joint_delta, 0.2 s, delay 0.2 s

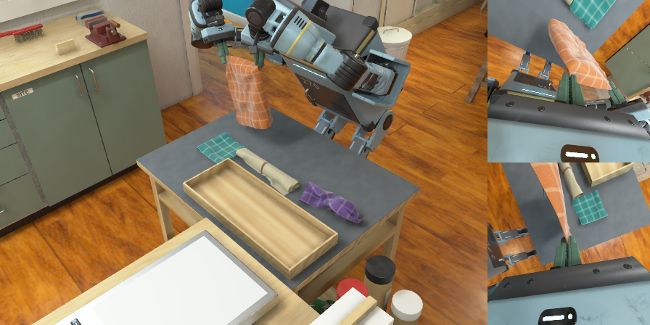R joints 129 42 -49 106 111 -102 -7, 459 -153 1119, 14 48 -87, 98 -18 6, 2. L joints 152 16 -73 69 -51 110 92, 466 40 1180, -19 -29 -94, 38 -90 20, 3. Torso joints 307. Base. Camera 1408 1125 1890, -48 -62 -62, -76 65 -6

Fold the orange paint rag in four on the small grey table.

R569523437450563461425503 L490472507506493501446502
